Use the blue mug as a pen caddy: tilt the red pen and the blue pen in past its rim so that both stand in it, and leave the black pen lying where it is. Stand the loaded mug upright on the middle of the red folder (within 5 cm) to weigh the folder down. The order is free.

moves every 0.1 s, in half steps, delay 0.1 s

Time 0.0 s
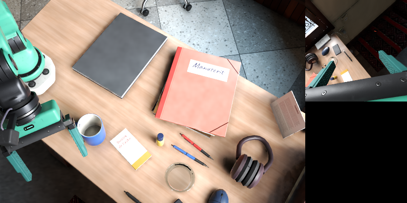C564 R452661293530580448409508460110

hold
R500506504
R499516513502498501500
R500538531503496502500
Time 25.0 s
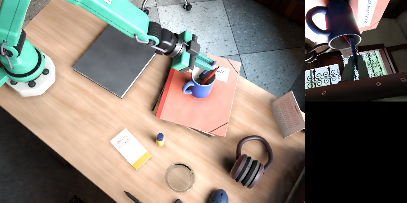C564 R547711384581559492515493599010

R496530502
R499520502
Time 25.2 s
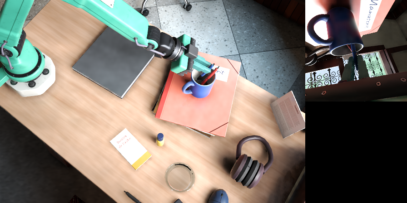C564 R546715384581559492515493599010

R499510502
hold
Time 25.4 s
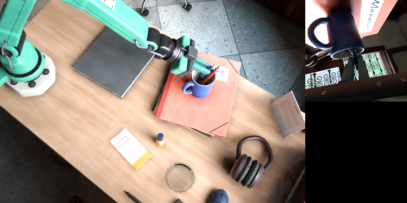C564 R546717385581559492515493599010

hold
hold
R500500500500500500514
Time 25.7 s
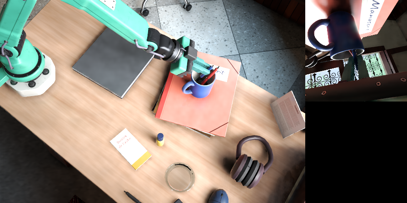C564 R546717385581559492515492599010

R500498500500500500511
hold
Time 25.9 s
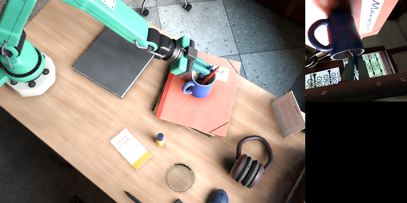C564 R546717385581559492515492599014

hold
hold
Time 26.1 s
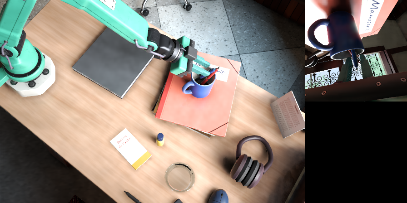C564 R546717385581559492515492599021

hold
R493494500
R486484500
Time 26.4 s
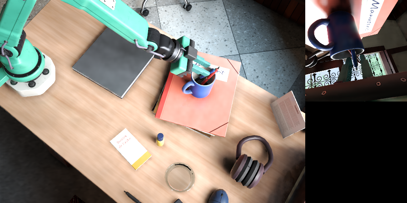C564 R546717385581559492515492599021

R473466502499500502500
R460450503500500504540
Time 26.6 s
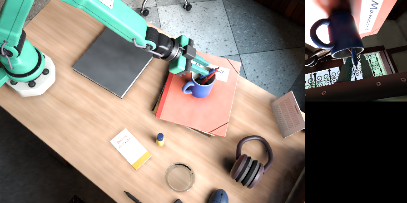C564 R545716385581559492515492599021

R443432504499500509540
R430424505502500515540
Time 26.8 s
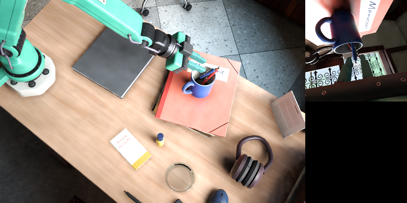C564 R541711385580560492515493599027

R427422506502500523540
R432428507502500527540
